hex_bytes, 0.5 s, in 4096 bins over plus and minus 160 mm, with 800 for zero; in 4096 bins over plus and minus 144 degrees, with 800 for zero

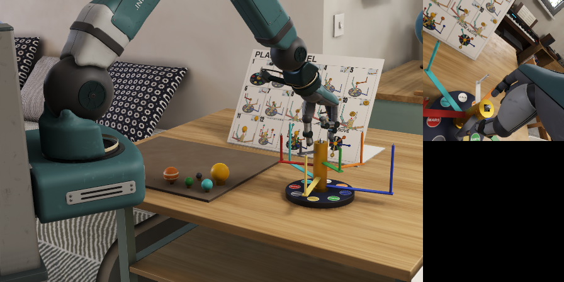R 238 408 1379, 0 100 0, 82 0 57, 33, tips 15 14 124, 15 80 125, 6 43 74. Base. Camera 1372, -1 29 96, 100 3 0

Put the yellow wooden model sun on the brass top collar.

9C36D371184F76B6E2A7B800800800800800800800800800800800800
